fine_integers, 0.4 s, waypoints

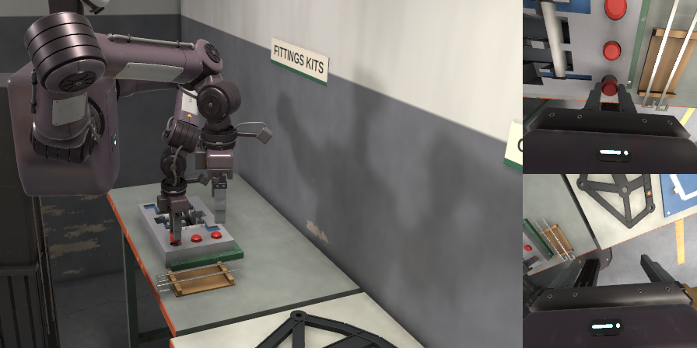R 361 -259 1158, 0 0 -100, 0 -100 0, 110. L 264 146 887, 0 0 -100, 29 -96 0, 29. Base. Camera 306 -1290 1630, 12 92 -37, 99 -12 3
36050,-25914,115803,-31408,5,36,11000,26375,14556,88741,-31067,-4545,-40,2888,0,0,0

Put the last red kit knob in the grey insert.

36034,-25895,115814,-31411,3,16,11000,26382,14600,87039,-31063,-4544,-40,1983,-9,2,-2
